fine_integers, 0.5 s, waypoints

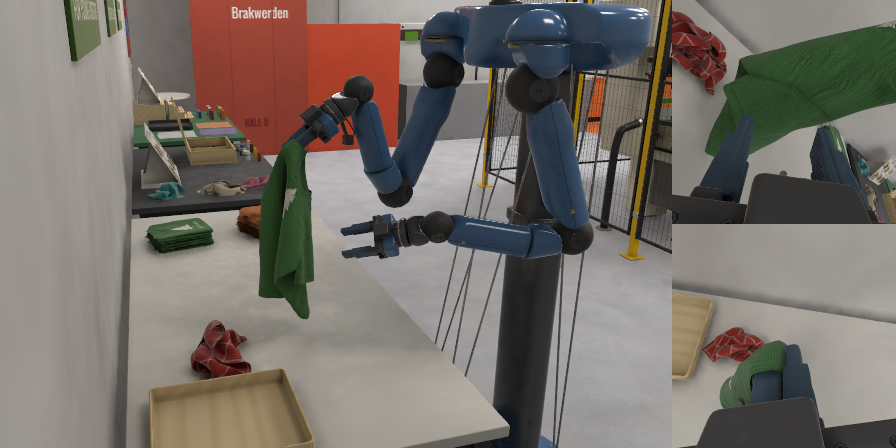R 567 -55 495, 80 0 -60, 20 -94 27, 6. L 454 57 276, 85 -47 -25, -17 -68 71, 50. Base. Camera 908 1433 800, -28 -91 -31, -96 30 0
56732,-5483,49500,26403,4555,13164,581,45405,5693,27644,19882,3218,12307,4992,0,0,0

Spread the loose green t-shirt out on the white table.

56859,-5530,49492,27388,2051,13701,0,45395,5684,27612,21166,53,14814,4992,-4,2,-1
